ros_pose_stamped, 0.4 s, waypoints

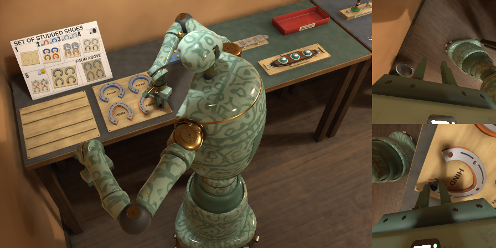R 353 -127 35, 0 0 -100, 99 -12 0, 24. L 343 400 125, 0 0 -100, -38 -93 1, 35. Base. Camera -225 915 1303, 25 -59 -77, -92 -38 -1
right_pose: {position: {x: 0.3533, y: -0.1272, z: 0.0354}, orientation: {x: -0.747, y: -0.665, z: -0.001, w: 0.000}}
right_gripper: {position: 0.0235}
left_pose: {position: {x: 0.3426, y: 0.4002, z: 0.1254}, orientation: {x: 0.981, y: -0.194, z: -0.001, w: 0.002}}
left_gripper: {position: 0.0347}
base: {forward: 0.0000, left: 0.0000, turn_left: 0.000}

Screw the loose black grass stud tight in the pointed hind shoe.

right_pose: {position: {x: 0.3536, y: -0.1270, z: 0.0363}, orientation: {x: -0.363, y: -0.932, z: -0.001, w: 0.000}}
left_pose: {position: {x: 0.3426, y: 0.4000, z: 0.1256}, orientation: {x: 0.981, y: -0.194, z: -0.001, w: 0.002}}
base: {forward: 0.0000, left: -0.0001, turn_left: 0.000}
